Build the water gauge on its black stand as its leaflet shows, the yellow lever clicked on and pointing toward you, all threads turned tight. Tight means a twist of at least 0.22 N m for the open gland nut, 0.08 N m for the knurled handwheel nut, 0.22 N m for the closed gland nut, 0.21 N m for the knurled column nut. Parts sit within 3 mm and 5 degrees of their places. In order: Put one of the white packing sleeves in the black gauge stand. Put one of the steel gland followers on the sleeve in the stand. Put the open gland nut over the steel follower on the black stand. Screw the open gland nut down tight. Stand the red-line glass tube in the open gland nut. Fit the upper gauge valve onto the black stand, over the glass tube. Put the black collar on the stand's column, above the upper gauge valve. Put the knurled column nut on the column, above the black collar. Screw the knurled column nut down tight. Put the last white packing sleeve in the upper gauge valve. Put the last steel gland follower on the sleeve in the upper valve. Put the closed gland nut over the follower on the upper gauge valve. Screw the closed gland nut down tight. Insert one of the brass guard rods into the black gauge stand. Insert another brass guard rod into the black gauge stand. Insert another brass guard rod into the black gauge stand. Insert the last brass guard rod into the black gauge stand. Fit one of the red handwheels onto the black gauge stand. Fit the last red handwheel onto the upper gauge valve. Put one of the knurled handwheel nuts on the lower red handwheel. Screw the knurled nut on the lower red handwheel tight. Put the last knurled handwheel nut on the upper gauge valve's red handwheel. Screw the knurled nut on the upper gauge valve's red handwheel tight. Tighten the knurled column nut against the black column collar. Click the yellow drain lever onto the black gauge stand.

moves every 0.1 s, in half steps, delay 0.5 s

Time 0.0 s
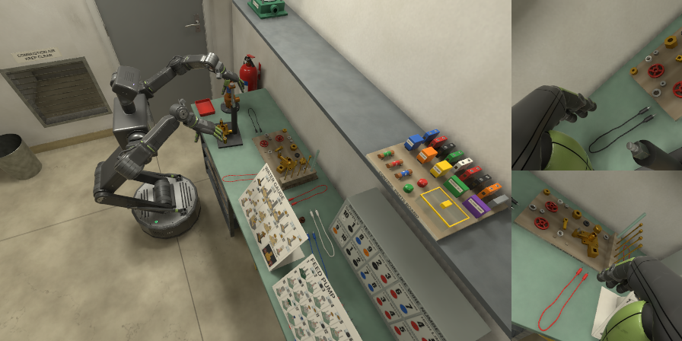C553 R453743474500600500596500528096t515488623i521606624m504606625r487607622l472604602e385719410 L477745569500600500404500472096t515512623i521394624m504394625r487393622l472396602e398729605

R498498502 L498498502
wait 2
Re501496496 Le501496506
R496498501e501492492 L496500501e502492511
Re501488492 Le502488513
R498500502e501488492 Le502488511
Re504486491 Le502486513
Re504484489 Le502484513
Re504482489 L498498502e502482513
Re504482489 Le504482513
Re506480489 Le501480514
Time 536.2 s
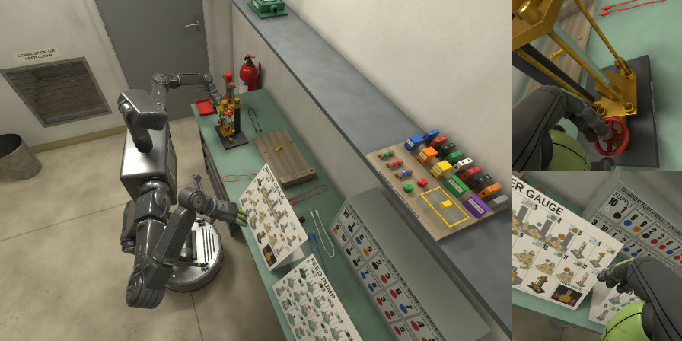C553 R485731360500600500598500520096t515488623i521606624m504606625r487607622l472604602e431716294 L454797580499600496421501562023t515472624i523434625m506434625r490460566l479461559e381728557

Lt537478493i503468500m500476505r500500515l500501504
Lt549459479i503443488m500444499r497481544l497496526
Lt539445463i502438474m498431486r493431550l489464544
Lt507442455i500456475m498441476r492400519l484426529
Lt491459467i500480484r496418493l485424505
Lt493481483i500495495m500488491l487453486
Lt497497498i497507507m500503502r501492493
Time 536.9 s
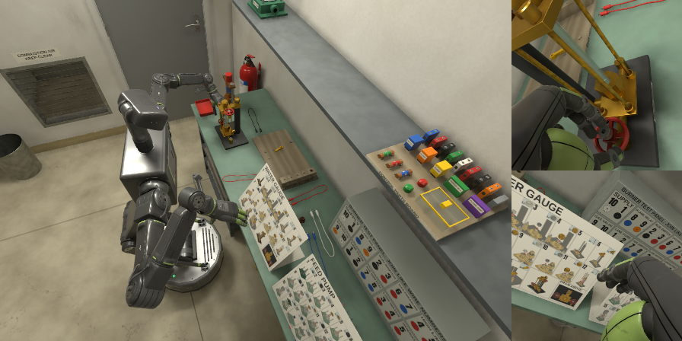C553 R485731360500600500598500520096t515488623i521606624m504606625r487607622l472604602e431716294 L454797580498600496421501562033t549455619i526404625m507410630r490460584l477463566e381728557

Lt495512509i491537524m499540519r501518511l499503501
Lt485526514i490570526m500587504r503564514l504537514
Lt473539509i494580515m502595468r506593483l513571498
Lt465542496i499554503m503564450r506576451l515570470
Lt475530491i501526497m502522461r504537453l506542459
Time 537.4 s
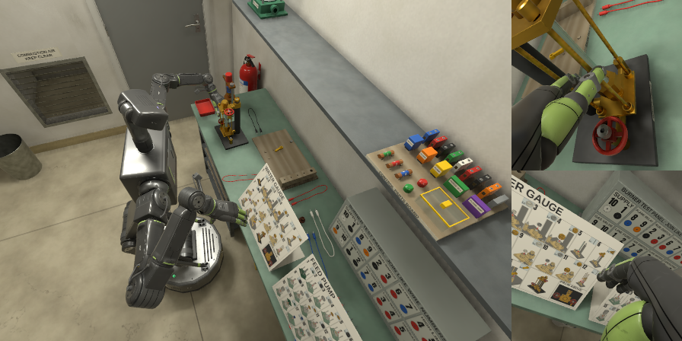C553 R485731361500600500598500520096t515488623i521606624m504606625r487607622l472604602e431716294 L453798580499600496422501562028t564401576i526362602m504353608r483361604l462383591e381728557

Lt484518493i500506499l504512472
Lt493505497m500500496r500501493l504500489
Lt498502499i500503499m500500498r500500495l502500495
L500498497500492500500t498502499i501505499
L500500494500482497500
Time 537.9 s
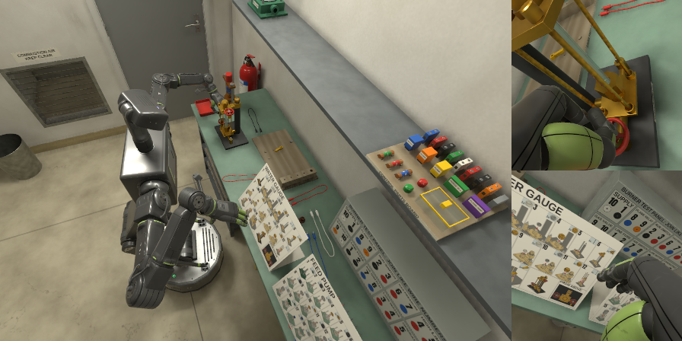C553 R485731360500600500598500520096t515488623i521606624m504606625r487607622l472604602e431716294 L454797580499600496421501562000t529448584i517445626m506456579r490459574l474461572e381728557

L497500492500474494500
Re501500498 L496502489500468494500e454508489
L498502490500464494500
L502500489499462492500
L498504487501462493500
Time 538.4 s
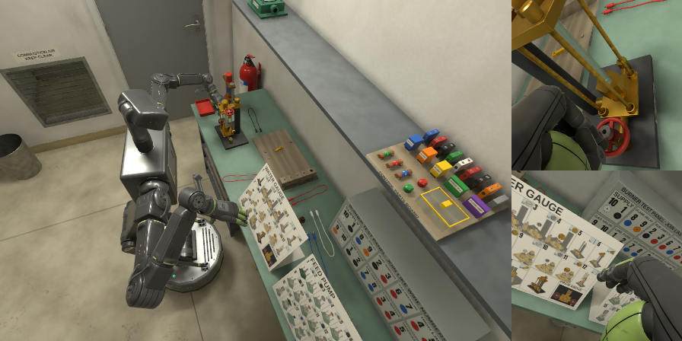C553 R485731360500600500598500520096t515488623i521606624m504606625r487607622l472604602e431716294 L454798580500600496418502557000t521455580i517452625m506457574r490460566l478461560e379728556

L499502489501464493500
L499500492502470494500
L498500493503480497500
L498500496501490498500
hold
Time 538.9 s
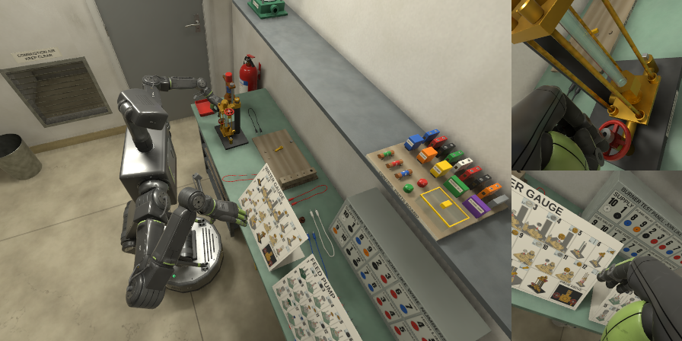C553 R485731360500600500598500520096t515488623i521606624m504606625r487607622l472604602e431716293 L454799577507600497404508526000t521455580i518452625m506457574r490460566l478461560e366729553

hold
L500508500500500500500
L499516502
L503516500
L506514500
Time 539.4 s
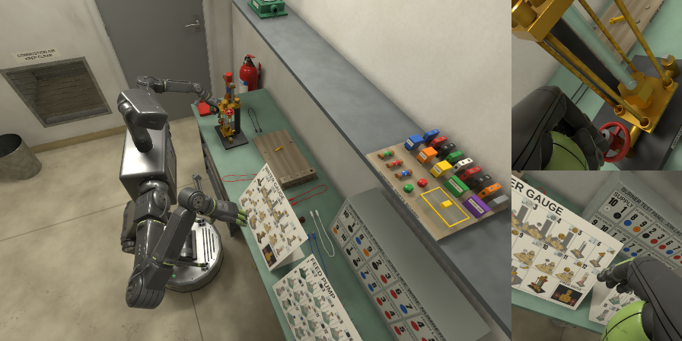C553 R485731360500600500598500520096t515488623i521606624m504606625r487607622l472604602e431716293 L454799576511599499401511510000t521455580i518452625m506457574r490460566l478461560e362728551

L510508498
L511502499
L515498510
L518496519i499500500
L525498514
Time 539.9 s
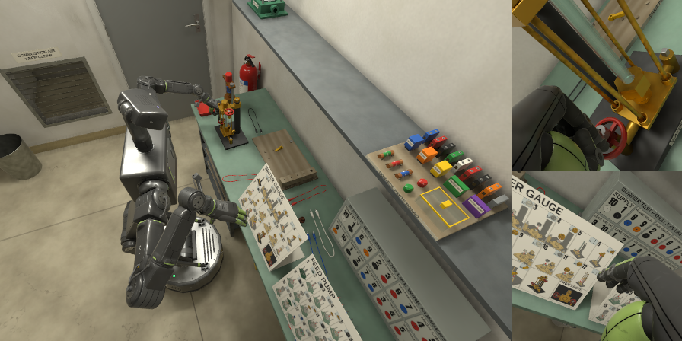C553 R485731360500600500598500520096t515488623i521606624m504606625r487607622l472604602e431716293 L454803577511599499401511510000t521455580i518452625m506457574r490460566l478461560e363729551

L531498503
L527498484i499494502
L519498469
L503498463i499494502
L486498464i499496501
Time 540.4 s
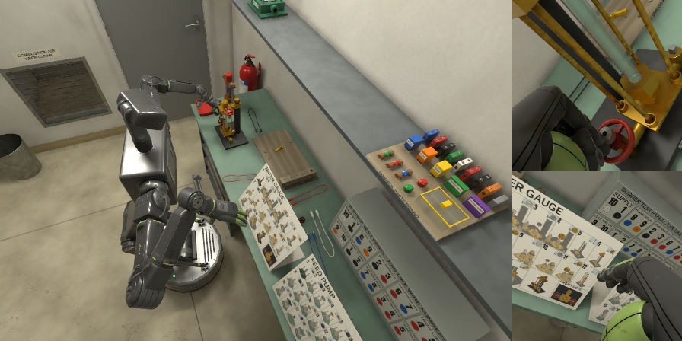C553 R485731360500600500598500520096t515488623i521606624m504606625r487607622l472604602e431716293 L458803579511599499401511510000t521455580i518457623m506457574r490460566l478461560e368729553

L475498481i500499500
L470498498
L477498514i500503499
L485498527i501506499
L500498537i500507498
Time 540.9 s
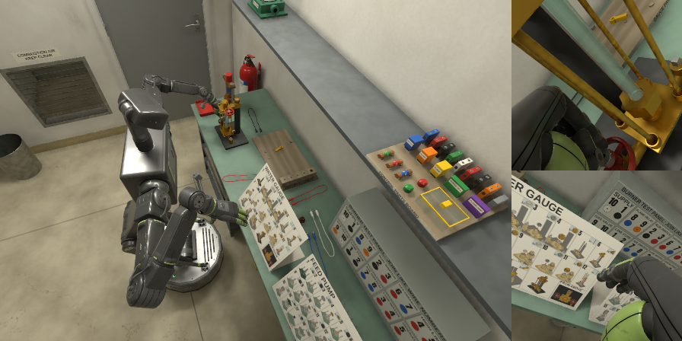C553 R486731360500600500598500520096t515488623i521606624m504606625r487607622l472604602e431717293 L461803573510599499401511510000t521456580i517449625m506457574r490460566l478461560e368728553

L510500546i501511497
L520500544i500508497
L524500537
L515504507i500513496
L507500480i500510497
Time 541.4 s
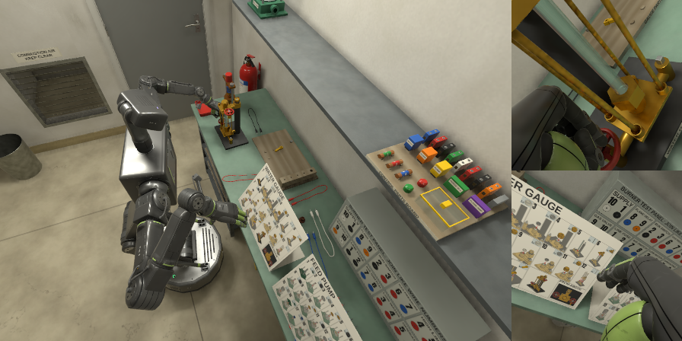C553 R485731359500600500598500520096t515488623i521606624m504606625r487607622l472604602e431716293 L457803573510599497401510512000t521456580i518446626m506457574r490460566l478461560e366729552

L496496468
L486496464
L474498475i501508497
L469498497i501508497
L474498515
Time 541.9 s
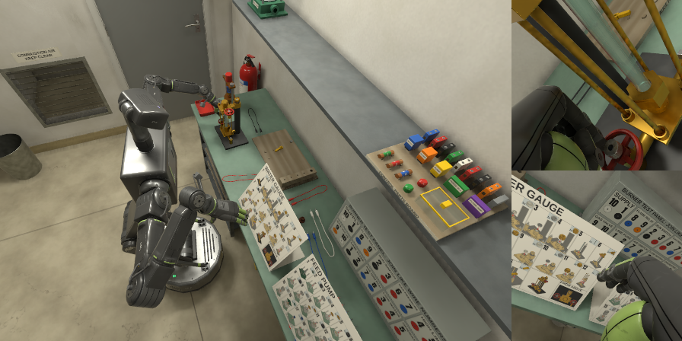C553 R485731362500600499598500520096t515488623i521606624m504606625r487607622l472604602e431716294 L462803578511599499401511510000t521456580i517451625m506457574r490460566l478461560e370728554

L485500527i499499500
L501500530i499496501
L516498524
L524498513i499495502
L531496501
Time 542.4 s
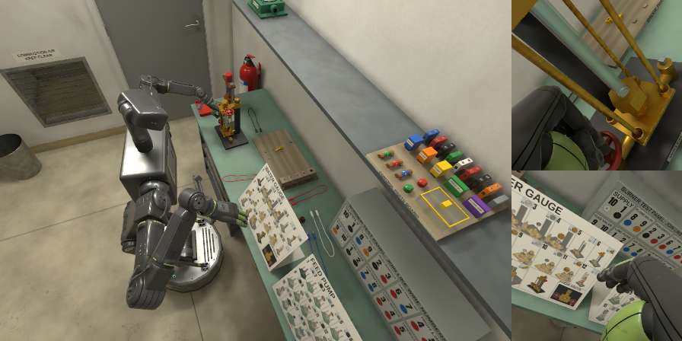C553 R485731360500600500598500520096t515488623i521606624m504606625r487607622l472604602e431716293 L456803574511599499401511510000t521456580i518456623m506457574r490460566l478461560e364728552

L527496484
L521498470i499496501
L503498463i500497501
L486498464
L473498479e472506489
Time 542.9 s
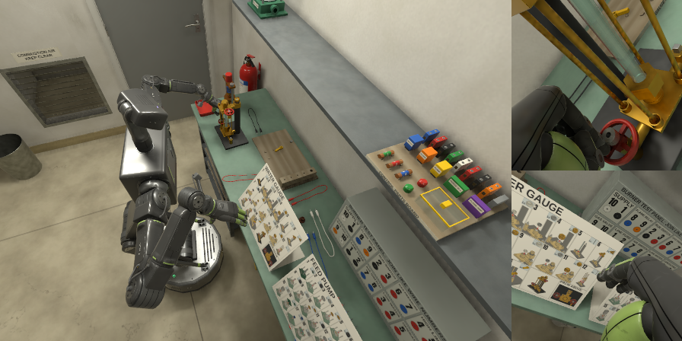C553 R485731361500600500598500520096t515488623i521606624m504606625r487607622l472604602e431716293 L459803580510599499401510510000t521456580i518456623m506457574r490460566l478461560e369729554

L471498496i500501500
L477498512i500503499
L485500527i500503499
L500500537
L509500545i500507498
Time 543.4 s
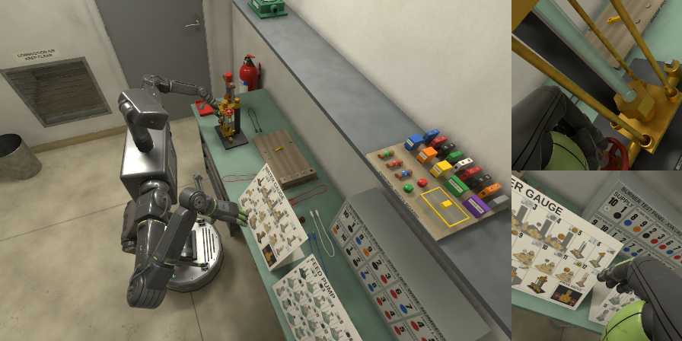C553 R485731360500600500598500520096t515488623i521606624m504606625r487607622l472604602e431716293 L459803573510599499401511510000t521456580i517449626m506457574r490460566l478461560e366729553

L519500543
L527500539
L526500528i499504499
L516500512i499505498
L499502480
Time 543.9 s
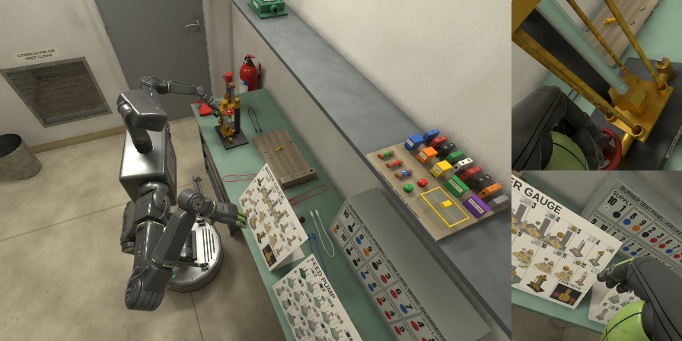C553 R485731358500600500598500520096t515488623i521606624m504606625r487607622l472604602e431716293 L457803574510599496401510512000t521456580i519449626m506457574r490460566l478461560e367730553

L484498470i500506498
L473496476i500505498
L468496491
L472498510i501509497
L482500527i500505498
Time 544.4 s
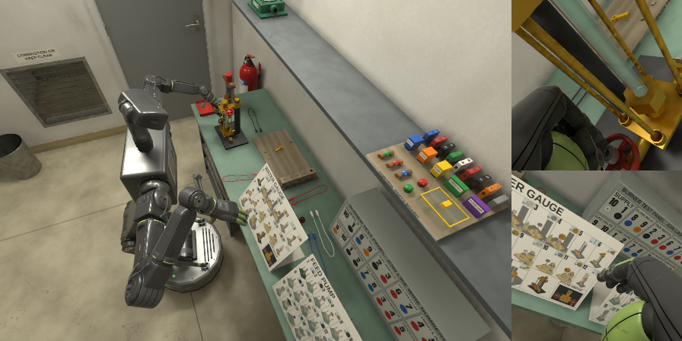C553 R486731362500600499598500520096t515488623i521606624m504606625r487607622l472604602e431716294 L462804576511599499401511510000t521456580i517450625m506457574r490460566l478461560e369729554

L501500533i500504499
L515500529i499500500
L525498514i500498501
L528498498i499496502
L521498481
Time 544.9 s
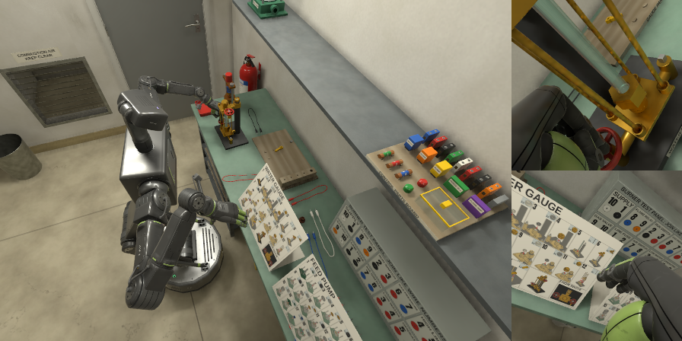C553 R485731360500600500598500520096t515488623i521606624m504606625r487607622l472604602e431716293 L456803575511599499401511510000t521456580i518456623m506457574r490460566l478461560e364729552

L515498468i499495502
L502498462i499496501
L486498464i500499500
L475498481i500501500
L470500498i500499500
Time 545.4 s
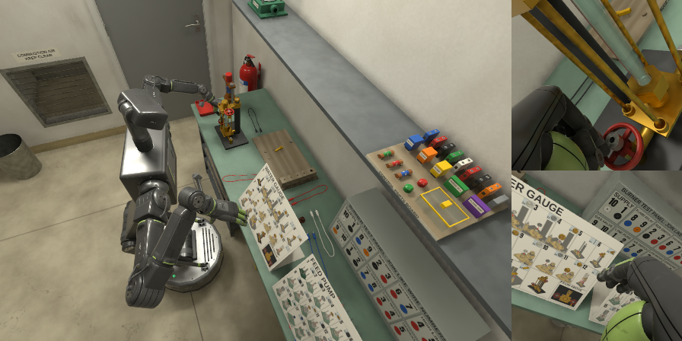C553 R485731361500600499598500520096t515488623i521606624m504606625r487607622l472604602e431716294 L461803579511599499401511510000t521456580i518455623m506457574r490460566l478461560e370729554

L475498513i500499500
L485498527i500501500
L500500537i501507498
L513498543i500503499
L526498528i499497501
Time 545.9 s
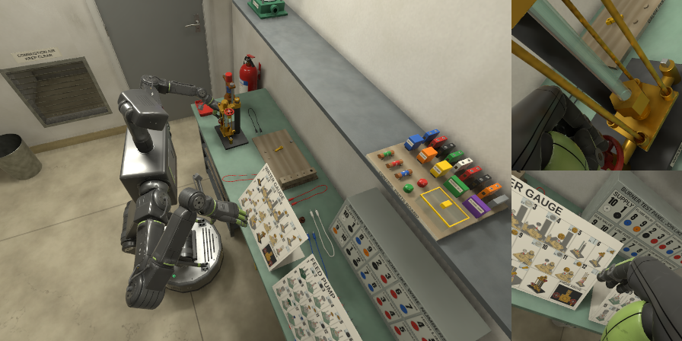C553 R485731360500600500598500520096t515488623i521606624m504606625r487607622l472604602e431716293 L458803573511599499401511510000t521456580i517449625m506457574r490460566l478461560e365729552

L532500506i499496501
L529498485i499497501
L522496472
L515496471i499496501
Li499496501
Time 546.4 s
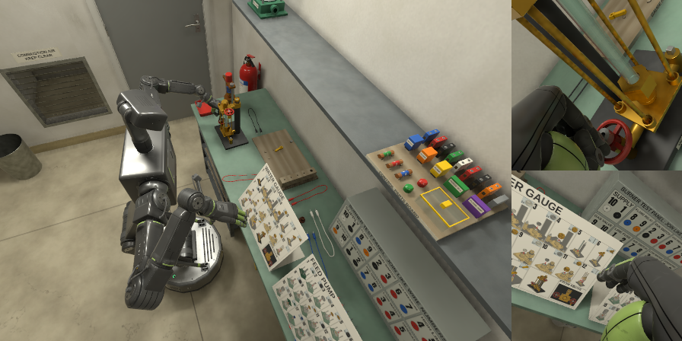C553 R485731360500600500598500520096t515488623i521606624m504606625r487607622l472604602e431716293 L457803579510599499401511510000t521456580i518457623m506457574r490460566l478461560e368729553

Li499496501
Li499495501
hold
Li499496501
L498500499
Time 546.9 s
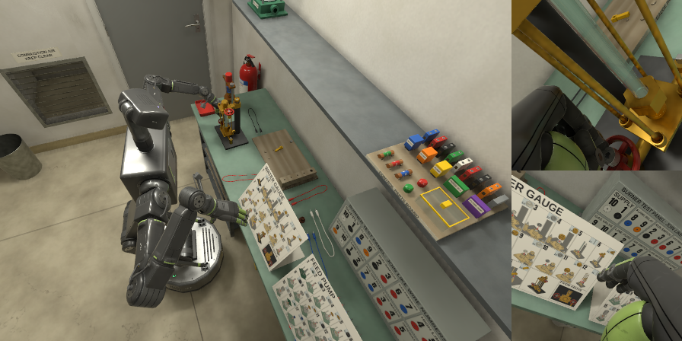C553 R486731360500600500598500520096t515488623i521606624m504606625r487607622l472604602e431717294 L463803576510599499401511510000t521456580i517453624m506457574r490460566l478461560e370729554

L497498500i499497501
L497498500
Li499500500
hold
Li500503499
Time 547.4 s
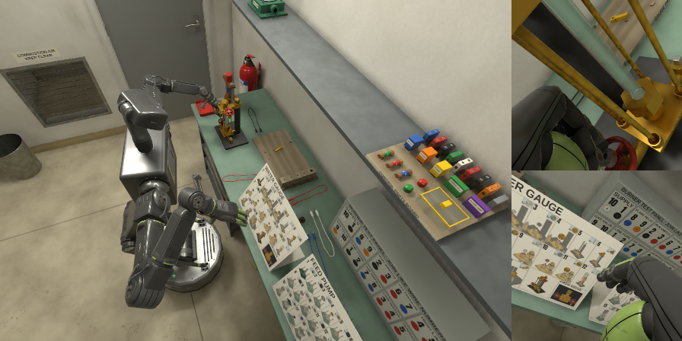C553 R485731360500600500598500520096t515488623i521606624m504606625r487607622l472604602e431716293 L462803576511599499401511510000t521456580i517450625m506457574r490460566l478461560e370729554

L497498492i500503499
L490498481i501504499
L484498476i500503499e477506490
L486498480
L488490490i501505498
L489480498i500501500
L488478511i500499500
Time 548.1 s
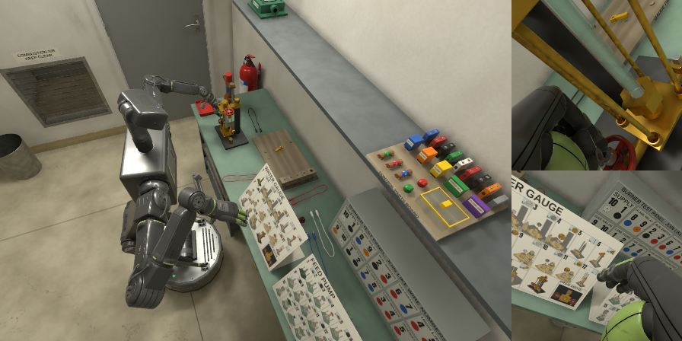C553 R485731360500600500598500520096t515488623i521606624m504606625r487607622l472604602e431716294 L461804575511599499401511510000t521456580i517448626m506457574r490460566l478461560e368729553

L483484522
L479490530
L482494527
L490496518
L496496507
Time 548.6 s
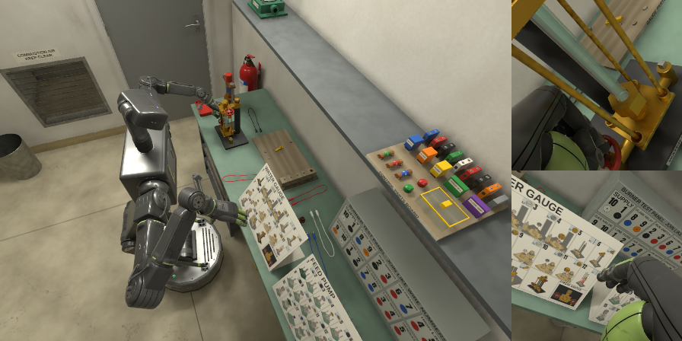C553 R485731360500600500598500520096t515488623i521606624m504606625r487607622l472604602e431716294 L458801572511599499401511510000t521456580i518454624m506457574r490460566l478461560e364729551

hold
hold
hold
hold
hold
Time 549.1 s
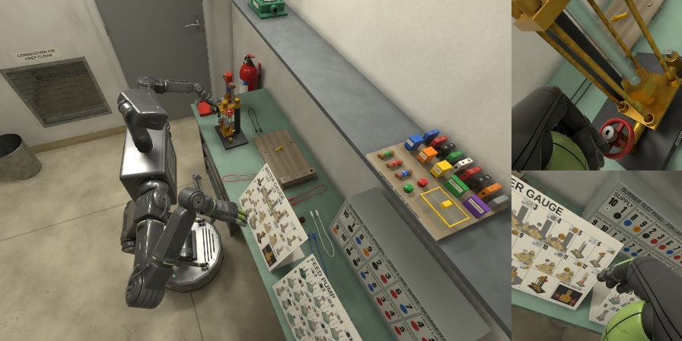C553 R485731360500600500598500520096t515488623i521606624m504606625r487607622l472604602e431716294 L453799579511599499401511510000t521456580i518454624m506457574r490460566l478461560e362730551

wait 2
L501506490
L500512484
L502516489
L505518494
L510510498
L511502499
L515498510
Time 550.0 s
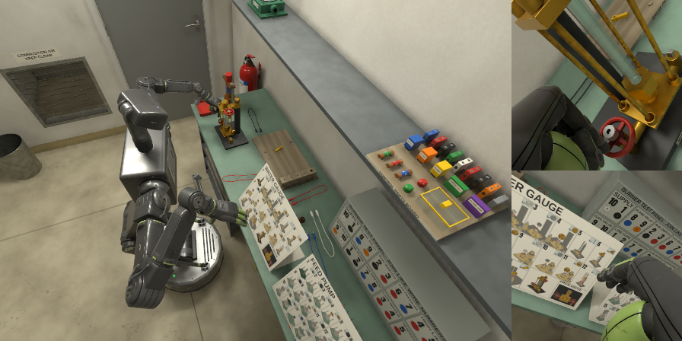C553 R485731360500600500598500520096t515488623i521606624m504606625r487607622l472604602e431716293 L454800578511599499401511510000t521456580i518455624m506457574r490460566l478461560e362730551

L518498519
L525496514i499498501
L530496502i499497501
L527498484
L519498469i499493502
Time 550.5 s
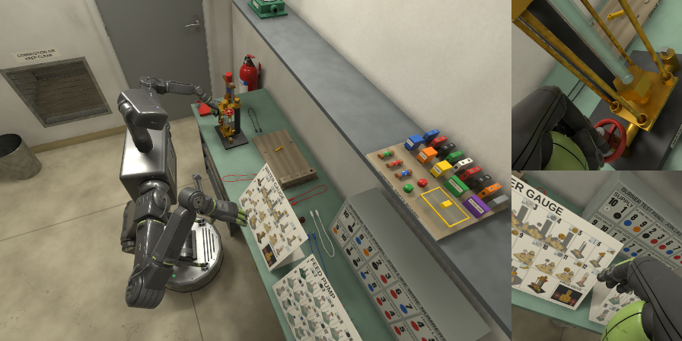C553 R485731360500600500598500520096t515488623i521606624m504606625r487607622l472604602e431716293 L456804577510599499401510510000t521456580i518455623m506457574r490460566l478461560e365730552

L503498460i498491503
L486498461i499495501
L475496481i500499501
L471498496i500503499
L478500513i500503500
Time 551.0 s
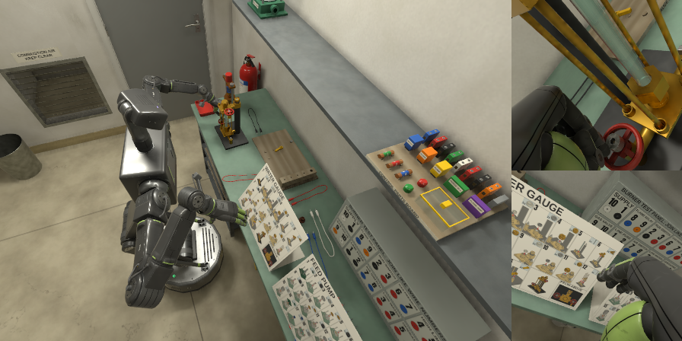C553 R485731361500600499598500520096t515488623i521606624m504606625r487607622l472604602e431716294 L461803579511599499401511509000t521456580i518455624m506457574r490460566l478461560e370729554

L485500527i500504499
L497500537
L509500545i500506498
L520500544i500507498
L526500541i500507498
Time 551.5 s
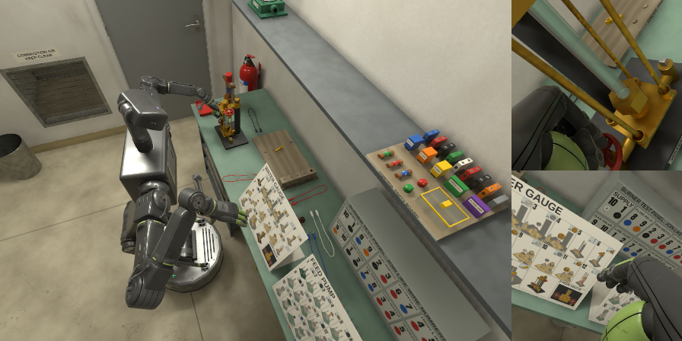C553 R485731360500600500598500520096t515488623i521606624m504606625r487607622l472604602e431716293 L457803573511599499401511510000t521456580i516446626m506457574r490460566l478461560e365729552

L525498529
L515500513
L497502482i500507498
L482496471i500506498
L473496476
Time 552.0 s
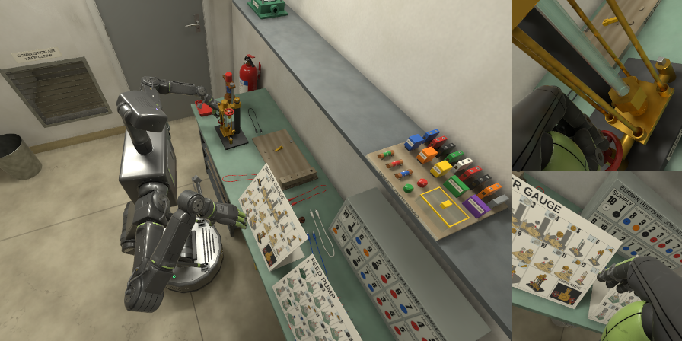C553 R485731358500600500598500520096t515488623i521606624m504606625r487607622l472604602e430715293 L459804573509599496401510512000t521456580i518453624m506457574r490460566l478461560e370730553

L468498491i501508497
L473498513i501508497
L484498528e497512497
L501500530i499497501
L513500527
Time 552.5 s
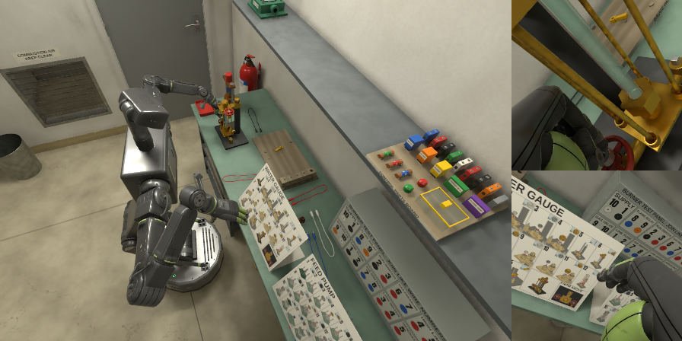C553 R486731361500600499598500520096t515488623i521606624m504606625r487607622l472604602e431716294 L460803574511599499401511510000t521456580i517449625m506457574r490460566l478461560e366729553

L524500513i499496502
L528498498
L526496483i499494502
L519496469
L503498466i499496501
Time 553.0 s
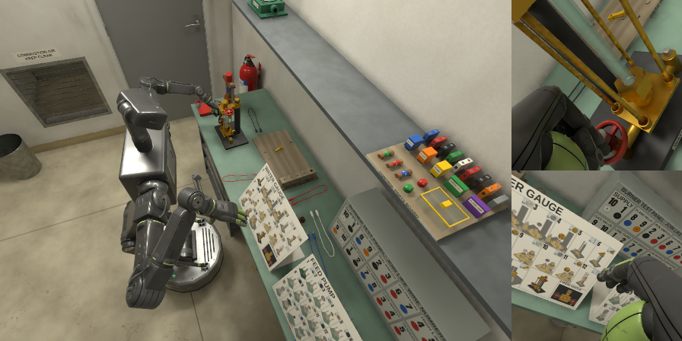C553 R485731361500600500598500520096t515488623i521606624m504606625r487607622l472604602e431717293 L456803578511599499401511510000t521456580i518457623m506457574r490460566l478461560e366731552

L485500466i499496501
L473498479i499496501
L469498497
L473498513
L483500525i500499500
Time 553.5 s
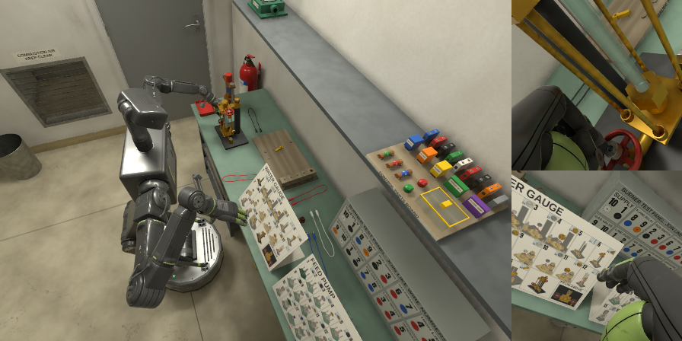C553 R485731361500600499598500520096t515488623i521606624m504606625r487607622l472604602e431717293 L462803576511599499401511510000t521456580i517452624m506457574r490460566l478461560e369730554

L498500538
L514498542i499497501
L527500521i499496501
L533498502i499496501
L527498484i499493502
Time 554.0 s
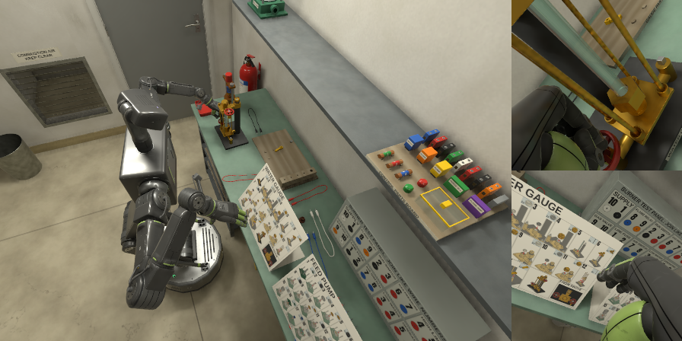C553 R485731360500600500598500520096t515488623i521606624m504606625r487607622l472604602e431717293 L456803573510599498401511511000t521456580i517451625m506457574r490460566l478461560e364730552

L519496469i499493503
L503498463i499494502
L488498465i500499500
L476496482
L472498499i499497501
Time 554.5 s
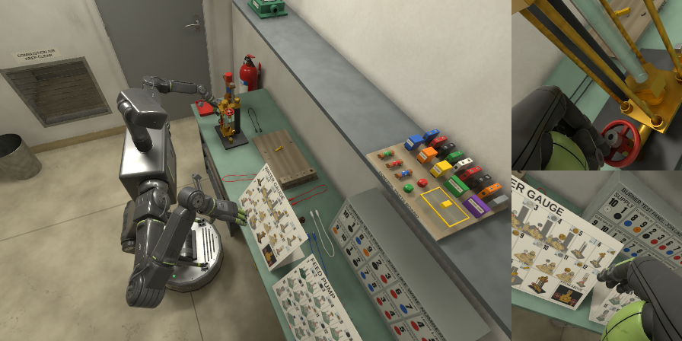C553 R485731361500600499598500520096t515488623i521606624m504606625r487607622l472604602e431717294 L460804580511599499401511510000t521456580i518457622m506457574r490460566l478461560e369730554

L477500514
L486500525
L500500537i499499500
L512500545i499500500
L528500532i499496501
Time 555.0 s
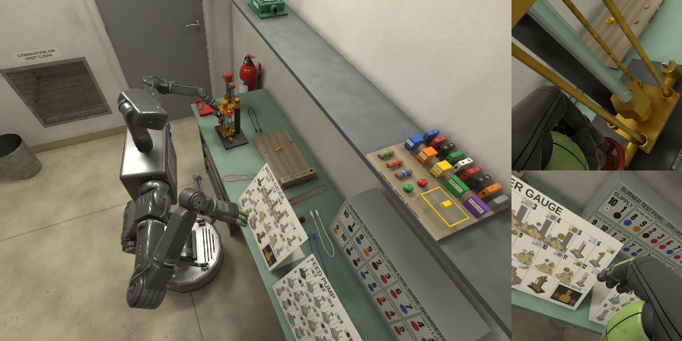C553 R485731360500600500598500520096t515488623i521606624m504606625r487607622l472604602e431717293 L459803573511599499401511510000t521456580i517452625m506457574r490460566l478461560e365730552

L533502510i498493503
L530500487i498491503
L520498467i498491503
L504496461
L488496465
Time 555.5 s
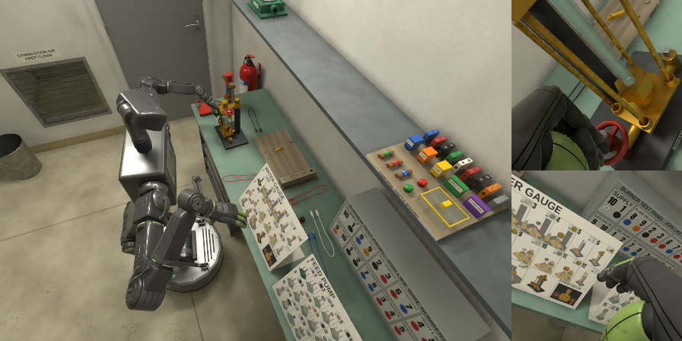C553 R485731360500600500598500520096t515488623i521606624m504606625r487607622l472604602e431717293 L457803579511599499401511510000t521456580i518457623m506457574r490460566l478461560e367730553

L484496476e478506492
L488496487e482510493
L491488495i500501500e488506495
L492478503i500501500
L486480517i500501500
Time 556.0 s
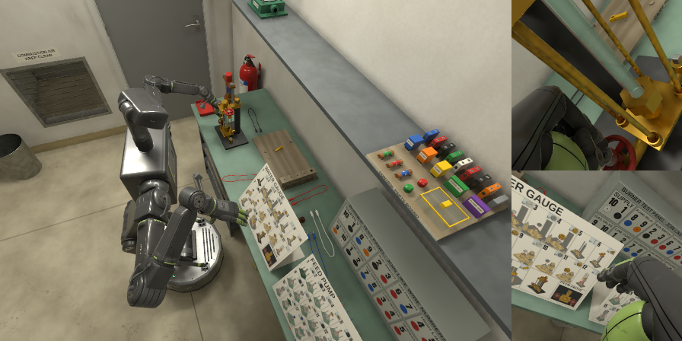C553 R486731360500600500598500520096t515488623i521606624m504606625r487607622l472604602e431717294 L461804574510599499401510510000t521456580i517450625m506457574r490460566l478461560e368729553

L479486527
L479492530
L485494524
L492496512
L497498503
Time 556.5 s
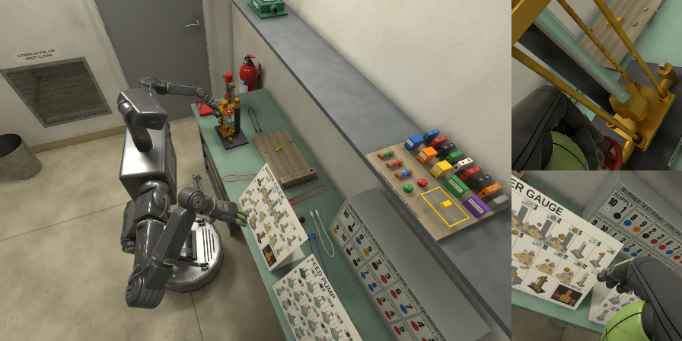C553 R485731360500600500598500520096t515488623i521606624m504606625r487607622l472604602e431716293 L458801572511599499401511510000t521456580i517451625m506457574r490460566l478461560e363731551

hold
hold
hold
Lt500500508i499492502m500500504
Lt498509530i500473505m499496522
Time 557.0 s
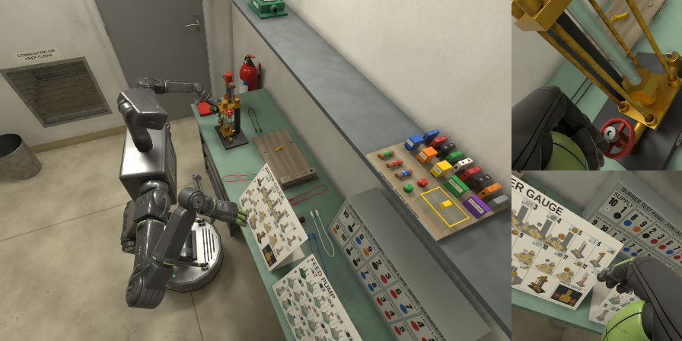C553 R485731360500600500598500520096t515488623i521606624m504606625r487607622l472604602e431716293 L454799579511599499401511510000t521456580i517452625m506457574r490460566l478461560e362731551

Lt496533543i502458503m499473543
Lt495551535i504453498m500448545
Lt496547516i506466495m501443529l501500500
Lt498530501i505482496m501463509
Lm501482500
Li502497499
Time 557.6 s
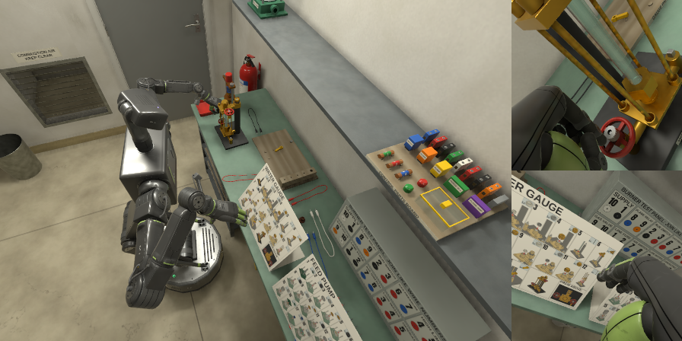C553 R485731360500600500598500520096t515488623i521606624m504606625r487607622l472604602e431716293 L454799579511599499401511510007t519463608i517428629m505453597r490460566l478461560e362731551

L501498498500498500500t500493501i501506501m500506500
L503498497499492502500t500485501i500511501m500512500
L505498497500484503500t500485501i500514501m500512500
L508498497502474504500t500489500i500511500m500511500
L507498495500468506500t500489500i500511500m500512500
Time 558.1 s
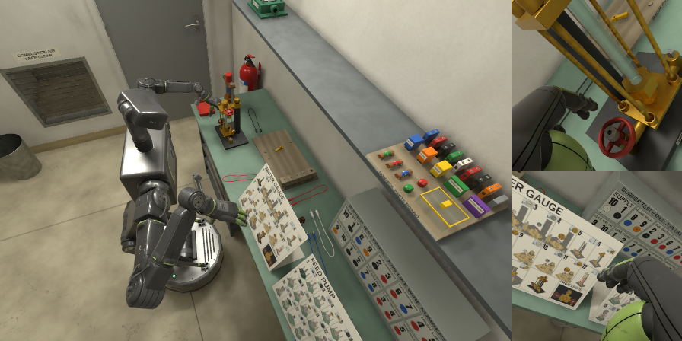C553 R485731360500600500598500520096t515488623i521606624m504606625r487607622l472604602e431716293 L454799579511599499401511510096t515511623i523395624m506395625r490460566l479461560e362731551

L508496494500466506500t500487500i500510500m500512500
L511496494500466503500t500488500i500511500m500512500
L512496495500466503500t500490500i500511500m500512500
L510498495499464504500t500491500i500512500m500512500
L510498495499464504500t500491500i500512500m500511500
